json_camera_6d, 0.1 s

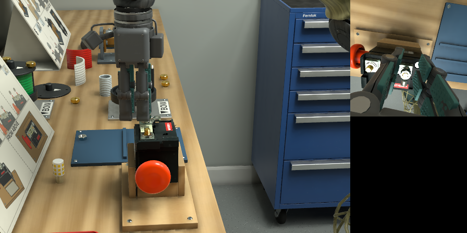R -69 -17 1024, 0 93 37, 6 -37 93, 27. Camera 525, 0 -93 -38
{"arm": {"position": [-0.069, -0.017, 1.024], "rotation": [-0.998, -0.024, 0.055, 0.060, -0.373, 0.926], "gripper": 0.027}}

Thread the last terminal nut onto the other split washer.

{"arm": {"position": [-0.070, -0.029, 1.021], "rotation": [-0.998, -0.023, 0.052, 0.056, -0.373, 0.926], "gripper": 0.027}}
